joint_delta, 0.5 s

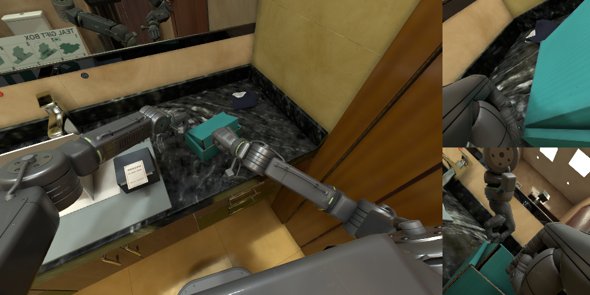R joints 14 37 -37 114 3 -32 34, 537 -107 112, 54 22 -81, 72 38 58, 0, tips 18 37 68, 14 41 105, 5 37 63, -8 34 56, -18 32 50. L joints 71 12 -94 54 72 -28 22, 662 -21 66, 4 -18 -98, -86 50 -13, 0, tips 18 -37 68, 15 -37 104, 5 -37 63, -8 -34 56, -19 -33 50. Torso joints 780. Base. Head -15 52. Camera 127 -20 623, 59 -16 -79, -26 -97 0

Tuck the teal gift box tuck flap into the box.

R579549482511606448485500t501500500i500499500m500500500r500500500l500500501 L500501500502498500502500t500499500i499496501m500501500r500500500l500500501 B500500500
